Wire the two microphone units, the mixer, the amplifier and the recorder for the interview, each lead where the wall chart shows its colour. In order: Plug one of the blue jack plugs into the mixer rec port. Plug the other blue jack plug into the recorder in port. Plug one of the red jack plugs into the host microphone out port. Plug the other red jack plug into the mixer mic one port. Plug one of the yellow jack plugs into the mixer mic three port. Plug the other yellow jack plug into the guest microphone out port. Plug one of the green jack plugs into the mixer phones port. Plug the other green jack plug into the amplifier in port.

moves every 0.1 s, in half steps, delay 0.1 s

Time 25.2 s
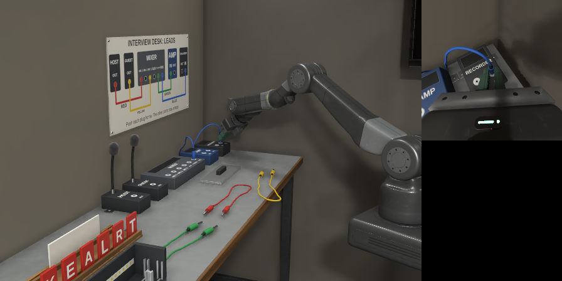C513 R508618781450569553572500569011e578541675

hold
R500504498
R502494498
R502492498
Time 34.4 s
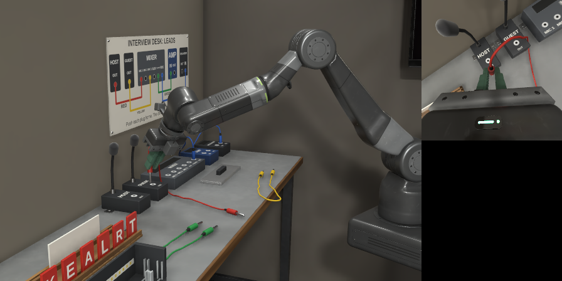C513 R453599604454582534570511570013e565513586

R448532519531482511500
R465536515519488506500
R483534512508494503500
R495520507
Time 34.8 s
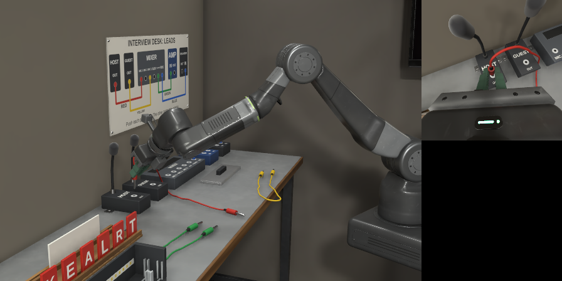C513 R443606607445571543561500579013e557522586

hold
hold
hold
hold
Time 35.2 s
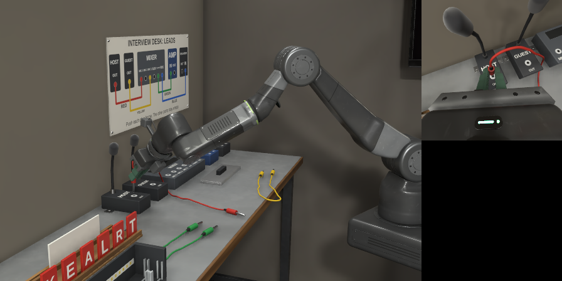C513 R442608607444571543561500579013e556524586

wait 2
R502502502
R502506502
R502508500
R502508500
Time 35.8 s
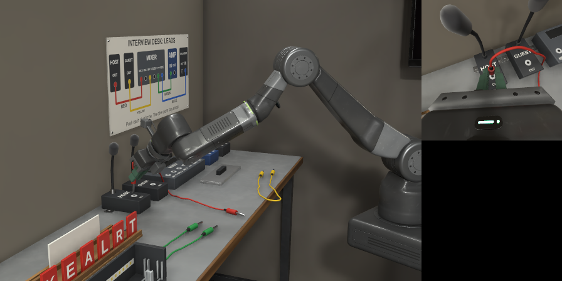C513 R442609607444571543561500579013e555524586

R502508500
R502510500
R504510500
R504510500
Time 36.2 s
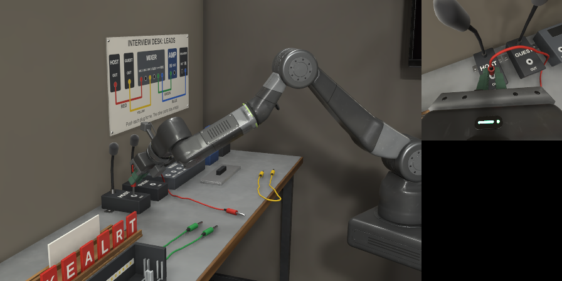C513 R442611607444571543561500579013e555525586

R500512500
R500508500
R502508500
R502512500
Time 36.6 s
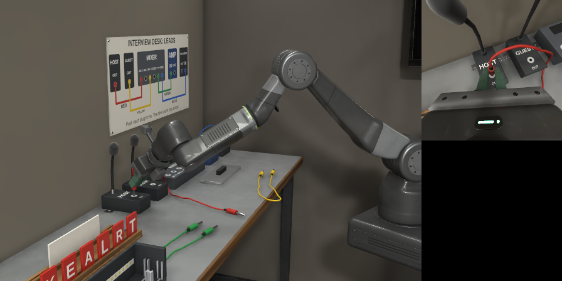C513 R442614607444571543561500579013e554526586

R500514500
R500514500
R502512500
R500516500
